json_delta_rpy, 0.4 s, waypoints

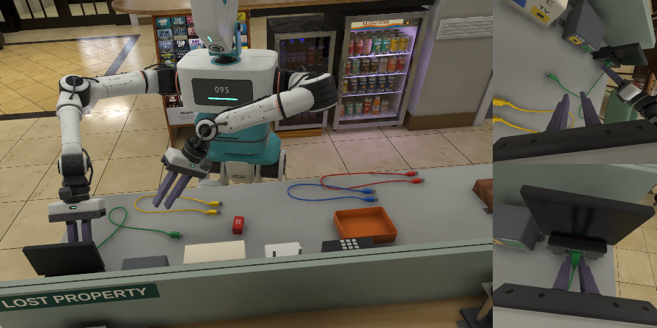R 683 -266 42, 55 15 -82, 27 -96 0, 19. L 495 -105 108, 35 -52 -78, 56 -55 62, 28. Base. Camera 1158 303 762, -79 -18 -59, -19 98 -5

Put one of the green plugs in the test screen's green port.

{"right": {"position": {"x": -4.8, "y": -1.0, "z": 2.8}, "rotation": {"roll": 0.2, "pitch": 0.1, "yaw": 0.2}, "grip": 0.26}, "left": {"position": {"x": 0.2, "y": 0.5, "z": 0.0}, "rotation": {"roll": 0.6, "pitch": 0.4, "yaw": 1.0}, "grip": 0.34}, "base": {"forward": -0.1, "left": 0.0, "turn_left": 0.0}}
